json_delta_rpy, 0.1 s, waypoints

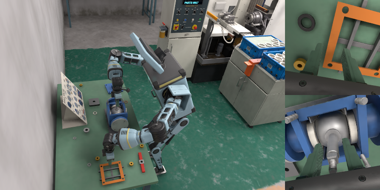R 422 21 190, -1 0 -100, 1 100 0, 36. L 553 433 57, 1 0 -100, 0 100 0, 34. Base. Camera 676 1317 1357, -26 -73 -63, -96 27 8

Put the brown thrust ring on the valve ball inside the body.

{"right": {"position": {"x": -2.6, "y": -4.3, "z": 75.6}, "rotation": {"roll": 0.1, "pitch": -0.1, "yaw": -0.1}}, "left": {"position": {"x": 0.1, "y": -0.1, "z": 0.5}, "rotation": {"roll": -0.5, "pitch": -0.1, "yaw": 0.0}}, "base": {"forward": 0.4, "left": 0.5, "turn_left": 0.0}}
